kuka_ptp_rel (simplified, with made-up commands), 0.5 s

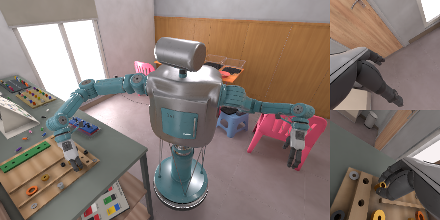R joints 68 79 -63 95 109 -55 -45, 502 -392 36, 1 1 -100, 63 78 1, 13, tips 16 32 124, 24 59 125, 6 61 125. L joints -42 18 88 124 90 -87 -37, 145 540 50, 0 0 -100, -100 0 0, 96, tips 15 12 123, 21 -106 124, 4 -106 125. Torso joints 218. Base. Camera 832 165 676, -78 -28 -56, -33 94 -1

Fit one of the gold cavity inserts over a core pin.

R: PTP_REL {A1 0.44, A2 0.17, A3 0.33, A4 0.25, A5 -0.03, A6 -0.66, A7 0.45}
R: GRIP(0.0)
R: SET_index({index_x -0.9, index_y -1.4, index_z -0.1})
